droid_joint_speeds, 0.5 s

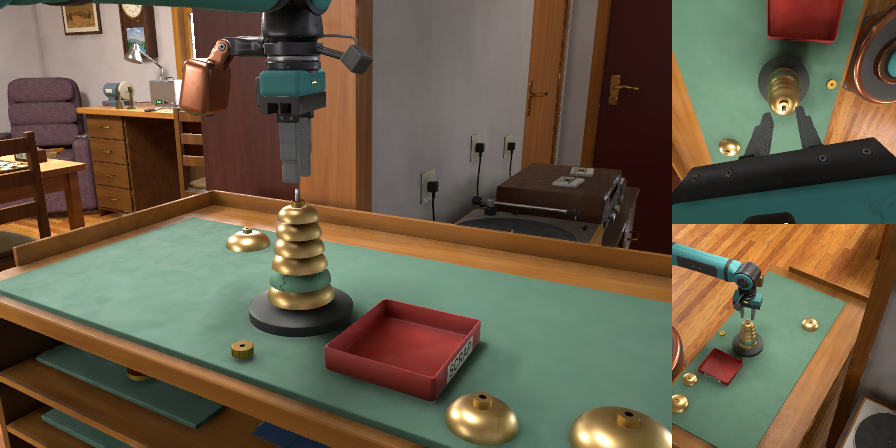R joints -3 8 81 0 91 -100, 734 34 206, 0 1 -100, -98 -22 0, 32. Camera 137 -337 341, 85 45 -28, 47 -89 -1

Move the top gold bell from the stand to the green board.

[0.00, -0.01, 0.12, 0.00, -0.12, 0.00, 0.71]
